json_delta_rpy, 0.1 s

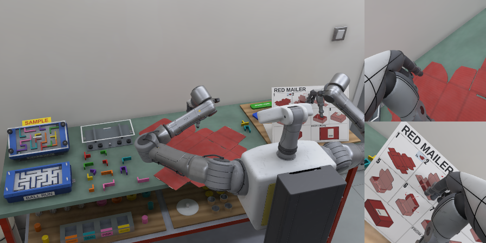R 521 -430 222, 0 0 -100, 100 0 0, 104, tips 9 -10 133, 25 112 135, 7 113 135, -11 113 131. L 668 147 160, 0 0 -100, -100 0 0, 73, tips 9 10 133, 16 -112 134, 7 -47 85, -11 -43 74. Base. Camera -883 651 1274, 79 -22 -57, -26 -97 1

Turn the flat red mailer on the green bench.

{"left": {"grip": 0.70, "ring": {"ring_x": 0.0, "ring_y": -0.1, "ring_z": -1.4}}}
